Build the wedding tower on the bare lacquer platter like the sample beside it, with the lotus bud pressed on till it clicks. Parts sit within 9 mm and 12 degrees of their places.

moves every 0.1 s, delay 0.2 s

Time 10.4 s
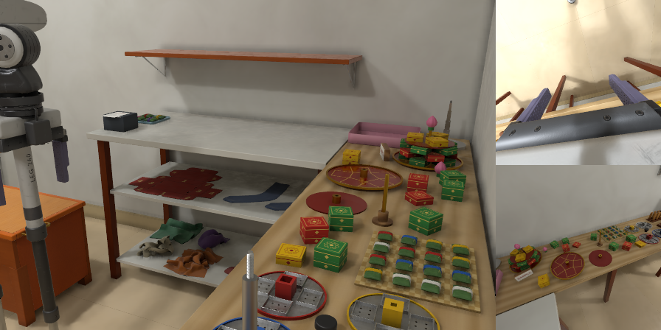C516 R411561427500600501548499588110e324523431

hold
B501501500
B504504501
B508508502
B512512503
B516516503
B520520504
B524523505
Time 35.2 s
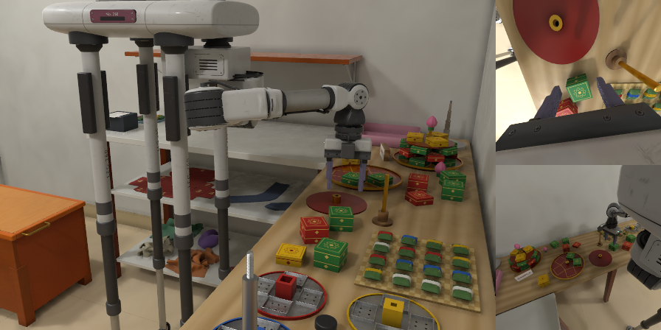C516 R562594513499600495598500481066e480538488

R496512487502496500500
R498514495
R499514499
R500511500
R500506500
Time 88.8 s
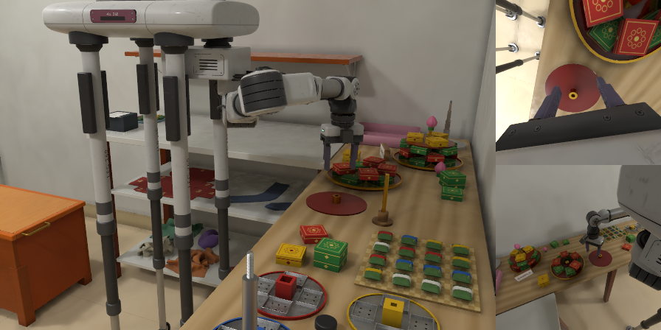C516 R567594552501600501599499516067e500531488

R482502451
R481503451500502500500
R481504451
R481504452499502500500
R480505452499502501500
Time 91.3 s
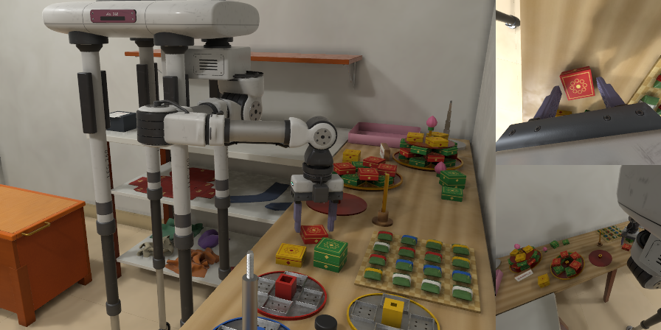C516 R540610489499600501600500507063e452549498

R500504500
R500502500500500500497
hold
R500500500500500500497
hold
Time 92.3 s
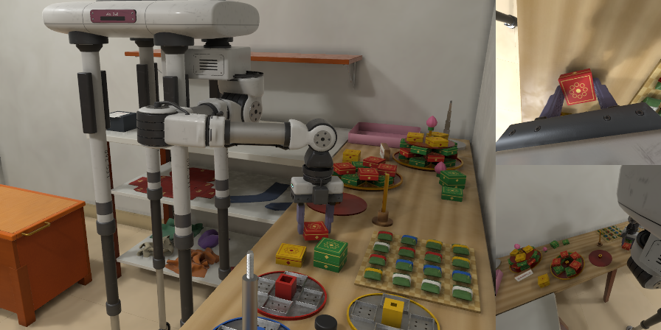C516 R541608490500600500600500508053e452548498

R519483547500495500500e522488490
R519486550500495500500
R520488551500495500500
R520489552501494500500
R520491552501494500500
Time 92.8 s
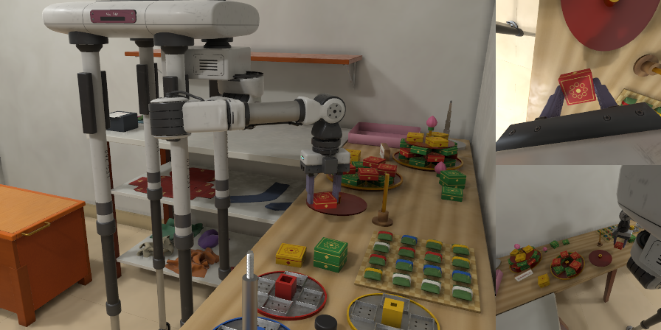C516 R550599511500600500599500515053e460544494

R520492551501495500500
R521492551500495500500
R520492552500494499500
R520493552501494499500
R520494552501495500500
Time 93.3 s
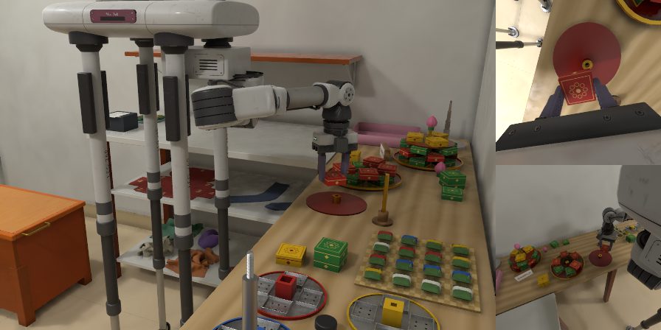C516 R561594539500600500597501526053e484537487

R520495552500495500500
R521495552500494500500
R521496552501494500500
R520497552501495500500
R520498552501495499500
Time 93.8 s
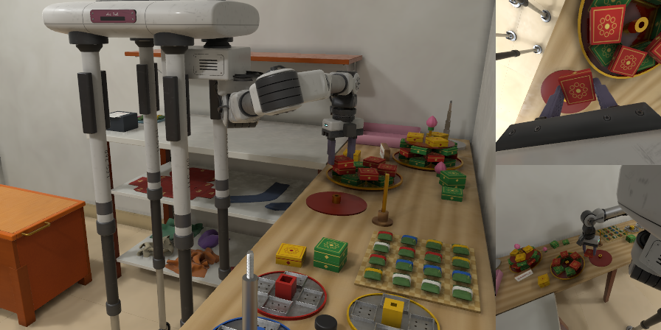C516 R572591566500600500593501536053e519529491

R520498552500494499500
R520499551500494500500
R519499550501495500500
R517500543501496499500
R513501534500496499500
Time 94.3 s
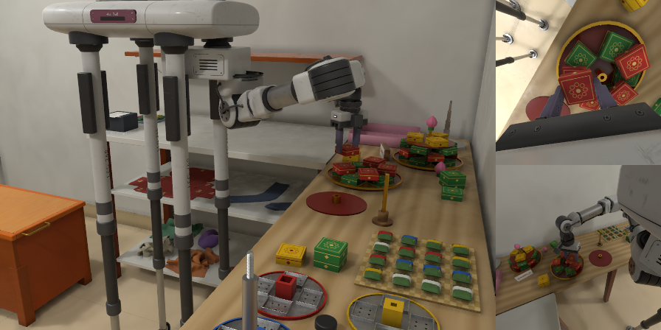C516 R584590594499600500589501545053e551524508

R509506523
R505510513500499500500
R502513505501499500500
R500513501
R500510499
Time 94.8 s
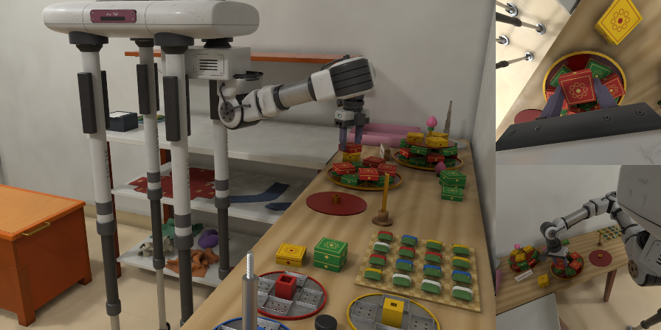C516 R589593608500600500587500549053e565525522

R500506500
hold
hold
hold
R500505500
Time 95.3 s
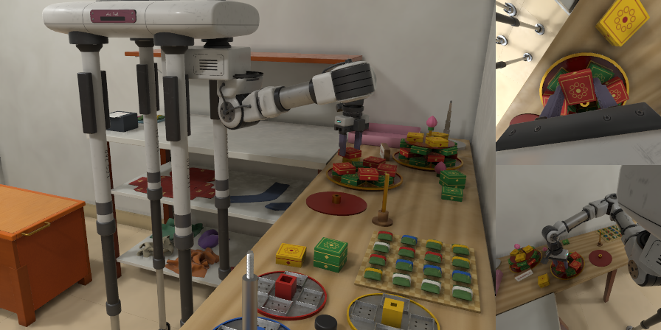C516 R589597608500600500587500549053e566527522

R500511501500501500500
R500515501
R500515500
R500511500
R500507500500500500513
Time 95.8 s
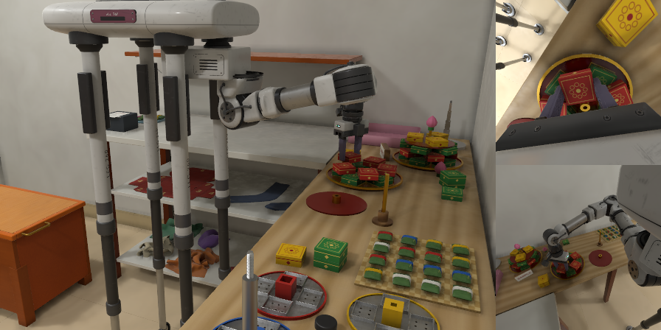C516 R589602608500600500587500549053e567529522

hold
hold
hold
hold
hold
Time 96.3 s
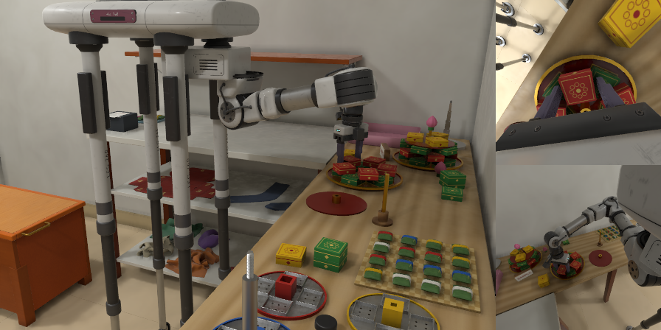C516 R589605608500600500587500549066e567530522

R501489499
R504478497500499500500
R516477487499495500500
R529482476500492500500
R537489469500490500500
R538494467500489500500
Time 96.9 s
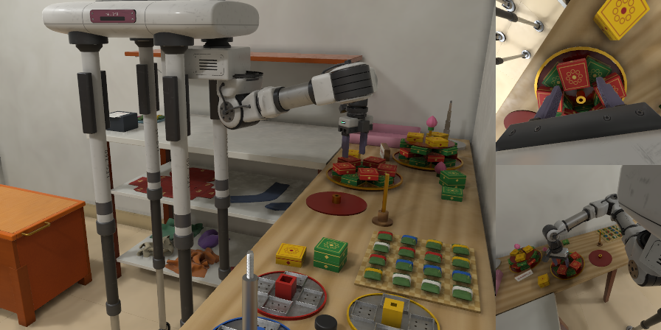C516 R594597604500600500585500553066e565528521

R539497467499489500500
R539498467499489500500
R540500467500489500500
R540501467500489500500
R539502467499489499500
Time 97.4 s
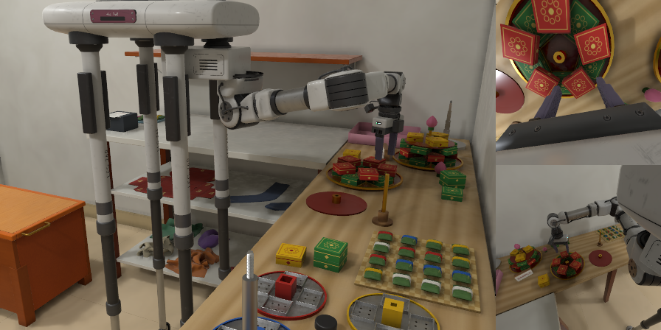C516 R614594586500600500573500569066e561531515

R539503468499488499500
R539505468500488500500
R539507467500489500500
R538508468499489499500
R536508470499490499500
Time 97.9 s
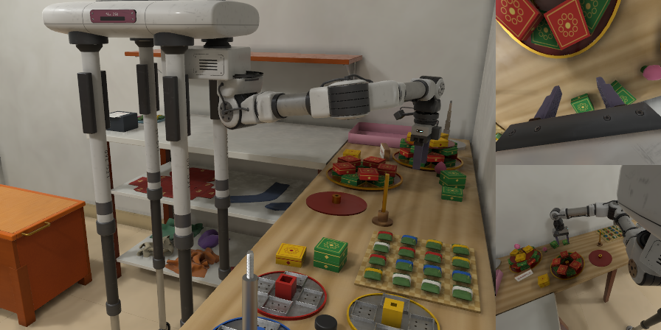C516 R635596568499600500556500583066e563536515

R531508475500491499500
R524508480500493500500
R516510488499495500500
R509512494
R504514498500499499500
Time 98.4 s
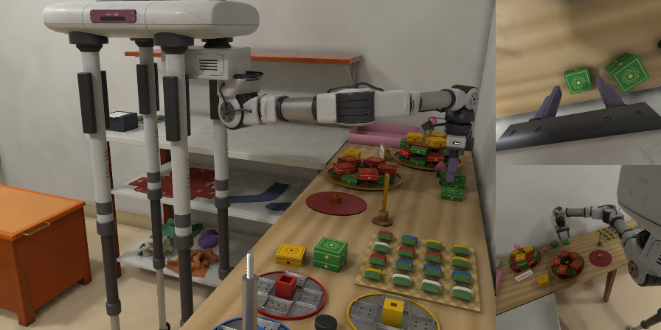C516 R651600554499600500542500591066e568542519

R501515499
R500511500
R500506500
hold
R500501500
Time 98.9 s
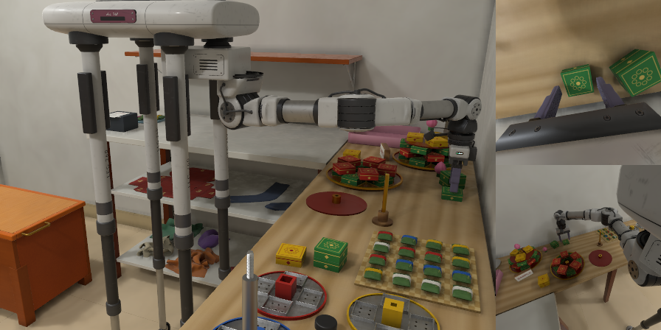C516 R653607553500600500541500591066e569545520

hold
hold
R499504500500500500497
R499509500500500500496
R500512500
R500511500
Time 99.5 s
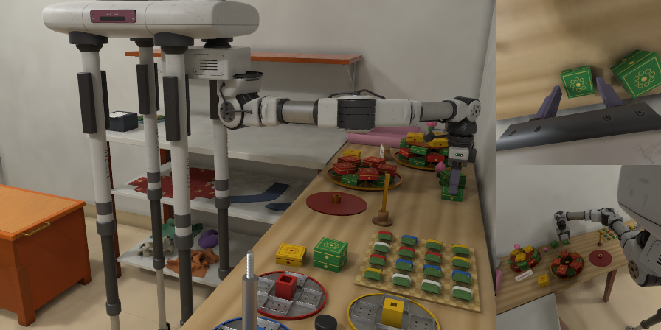C516 R652608553500600500541500591066e569546520

R500508500500500500497
R500504500
R500501500500500500497
hold
R500500500500500500497
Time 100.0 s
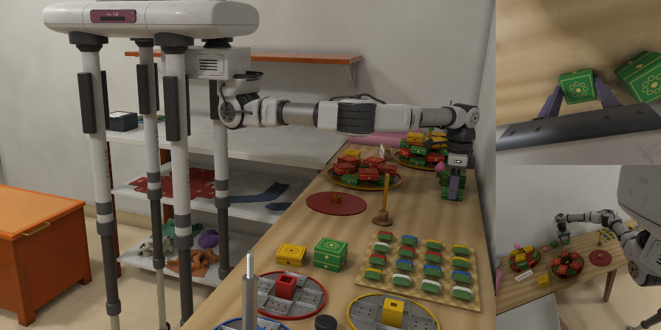C516 R653613553500600500541500591056e569548520

hold
R500498500500500500497
R499488501500501500500
R495476503500502500500
R481469509500507500500
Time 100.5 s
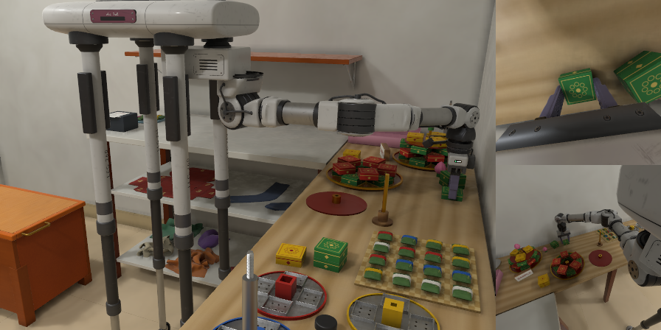C516 R653612553500600500541500591053e569548520

R468469516500513500500
R459472520500516500500
R456475522500517500500
R455478523501518500500
R455479523501518501500
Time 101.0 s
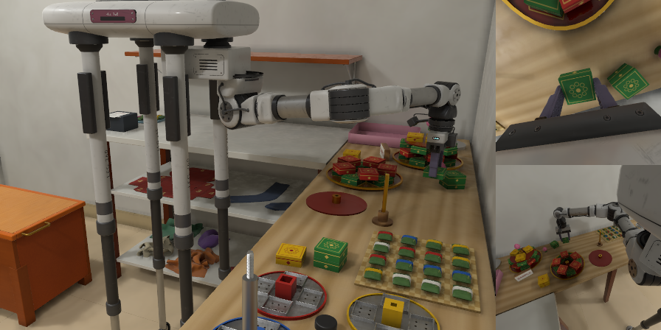C516 R638597560501600500558500581053e563539514

R454482523501518501500
R455484523500518500500
R461488520500516500500
R469493516501512501500
R479501511501508501500
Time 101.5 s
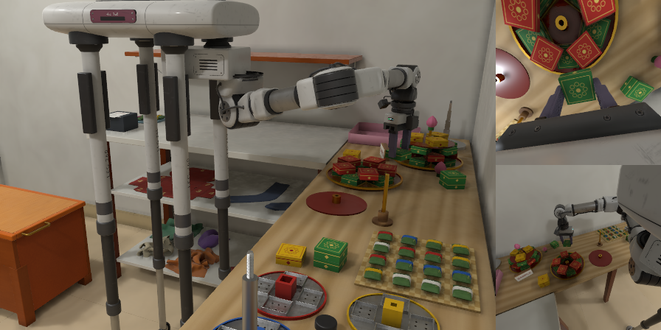C516 R615587573501600499581500558053e553529508

R488508506500505501500
R495512503
R499513501
R500510500
R500506500
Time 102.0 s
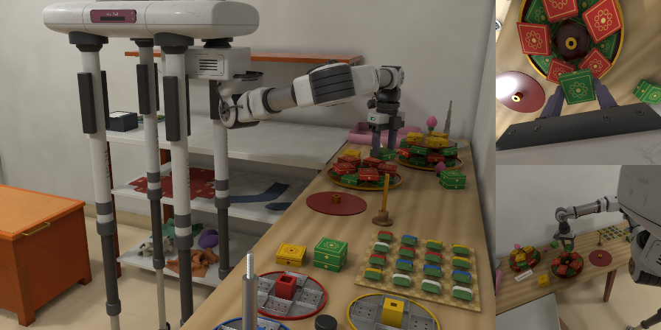C516 R607590577500600500587500549053e551527507

hold
hold
hold
R500505500
R499511501
R499515501
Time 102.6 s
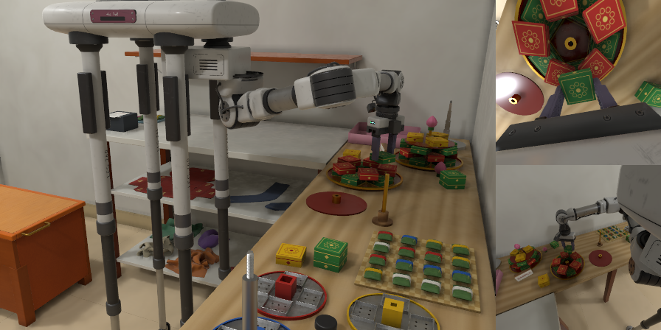C516 R607592577500600500587500549053e551528507

R500514501
R500511500
R500507500500500499514
hold
hold
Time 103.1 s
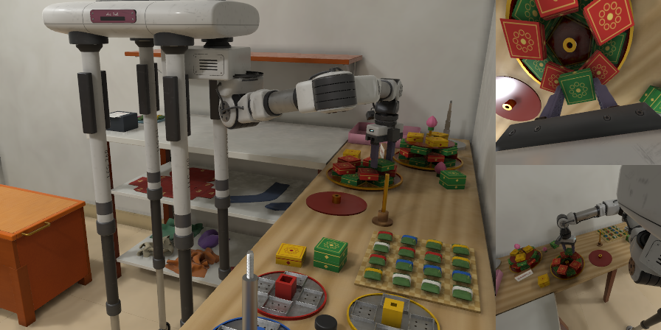C516 R606599577500600500587500549053e552532507

hold
hold
hold
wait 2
R499488498
R497476494500501501500
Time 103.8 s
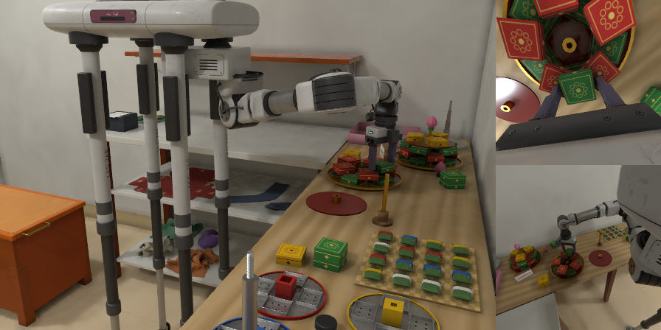C516 R606599577500600500587500549067e552532506

R490474479500505501500
R483478464500509500500
R478482456500511500500
R476484454500512500500
R476485453500512500500
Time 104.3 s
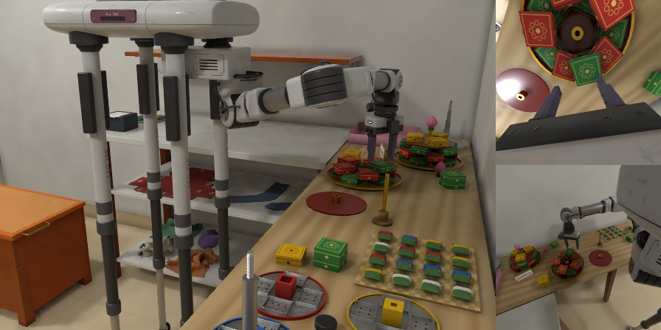C516 R602589569500600500590500543067e543527502

R477486453500511501500
R477486453500511501500
R476486453500512500500
R476487453500512500500
R476488453500512501500
